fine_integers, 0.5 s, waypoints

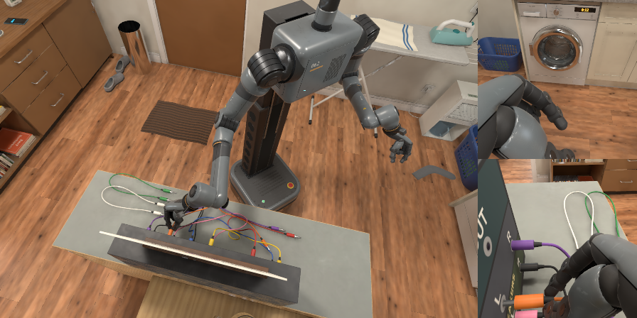R 236 -705 105, 38 -40 -84, -90 -38 -22, 0, tips 17 34 124, 24 54 125, 6 44 75, -13 40 67. L 482 239 167, 48 -30 -83, -35 -93 14, 12, tips 17 -27 123, 25 -66 125, 6 -44 75, -13 -40 67. Base. Camera 594 -684 1076, -43 31 -85, 52 85 5
23585,-70503,10477,23743,-16825,8504,0,1666,3416,12360,2406,5364,12499,560,4392,7467,-1307,3991,6672,48210,23934,16690,27604,-4390,7930,1184,1716,-2661,12324,2525,-6608,12459,560,-4381,7464,-1310,-4020,6676,0,0,0

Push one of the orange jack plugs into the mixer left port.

23632,-70563,10516,23742,-16825,8503,0,1753,4489,12120,2366,4609,12173,560,4400,6950,-1312,3996,6157,48225,23940,16681,27604,-4389,7928,1188,1673,-2602,12311,2534,-6600,12460,560,-4374,7388,-1327,-3984,6658,7,0,7
